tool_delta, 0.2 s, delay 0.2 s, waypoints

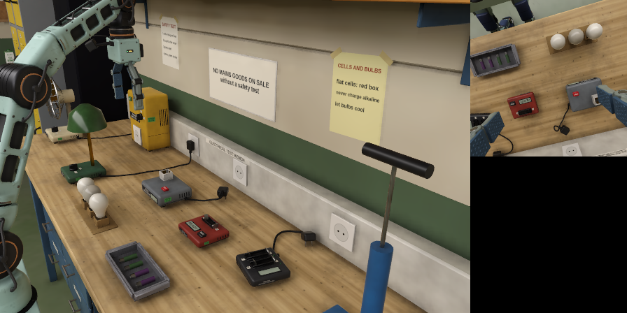R -302 299 1140, 0 100 0, -56 0 83, 138. Camera 697, 0 37 93, 100 0 0

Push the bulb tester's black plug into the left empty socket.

R488499512498501512500
